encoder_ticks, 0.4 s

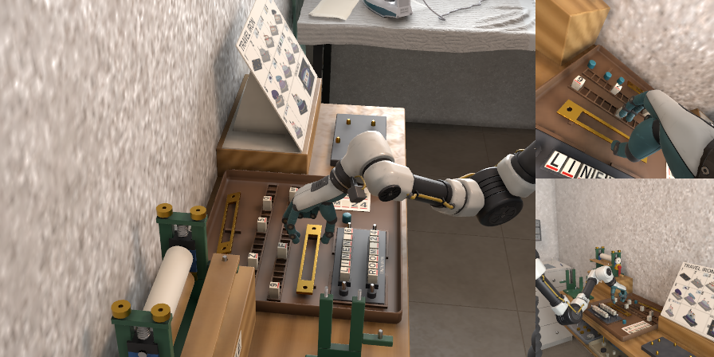R joints 19 22 102 2 -87 32, 512 -400 932, 1 -1 -100, 85 -53 2, 43, tips 15 18 125, 24 75 126, 6 75 125, -10 40 66, -21 39 59. Torso joints 374. Base. Camera 1086 721 1874, -33 -77 -54, -92 40 -1
2269,2302,3206,2076,1055,2408,43,15,18,125,24,75,126,6,75,125,-10,40,66,-21,39,59,374,0,0,2048

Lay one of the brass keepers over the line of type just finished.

2254,2302,3199,2077,1085,2410,42,15,17,125,24,75,126,6,75,125,-10,40,66,-21,39,59,374,0,0,2048
